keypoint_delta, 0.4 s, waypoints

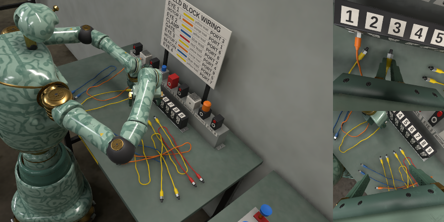R 4 865 884, -6 94 34, 99 0 17, 110. L -30 1033 1127, 17 98 15, 60 2 -80, 13. Base. Camera 1937, 8 71 70, 99 -12 0

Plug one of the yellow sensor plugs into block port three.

R500500500 L501509502494499511509500491 B500500500
